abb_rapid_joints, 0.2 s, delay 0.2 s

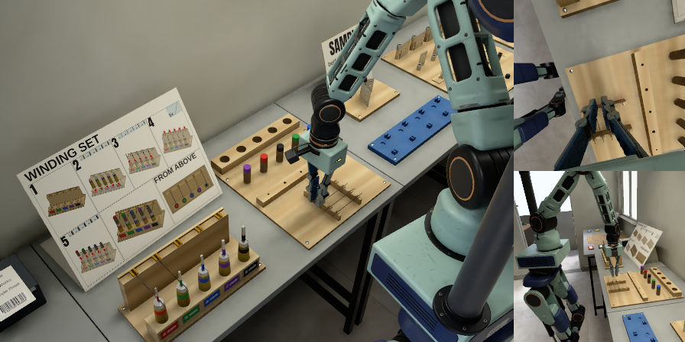R joints 20 43 30 129 -58 23 -40, 388 46 65, 0 0 -100, 98 17 0, 12. Torso joints 428. Base. Camera -303 677 1049, 60 -39 -70, -54 -84 1
MoveAbsJ [19.5,42.8,29.9,128.7,-58.4,23.4,-40.4], vmax, fine, tool0;
g_MoveTo 12.0;
Set_torso [428.4];
Set_base [0.0,0.0,0.0];

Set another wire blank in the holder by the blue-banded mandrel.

MoveAbsJ [18.5,43.5,28.1,128.3,-59.7,22.5,-39.9], vmax, fine, tool0;
Set_base [-0.1,0.1,0.0];
